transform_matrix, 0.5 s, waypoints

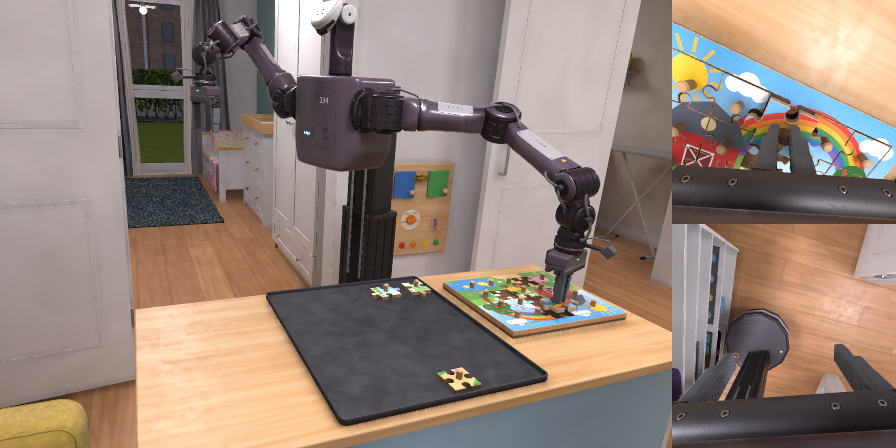R 367 -247 384, 0 0 -100, 0 -100 0, 110. L -82 704 59, 0 0 -100, 100 0 0, 11. Base. Camera 1079 1181 547, -64 -72 -28, -76 65 5
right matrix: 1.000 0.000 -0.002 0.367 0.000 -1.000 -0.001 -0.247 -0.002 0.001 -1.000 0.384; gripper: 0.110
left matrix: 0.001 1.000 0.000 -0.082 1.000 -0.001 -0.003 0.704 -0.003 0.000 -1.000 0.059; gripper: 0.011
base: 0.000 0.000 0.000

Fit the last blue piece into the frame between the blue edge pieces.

right matrix: 1.000 -0.001 -0.001 0.367 -0.001 -1.000 0.000 -0.248 -0.001 0.000 -1.000 0.384
left matrix: 0.004 1.000 -0.001 -0.082 1.000 -0.004 -0.003 0.705 -0.003 -0.001 -1.000 0.047; gripper: 0.000
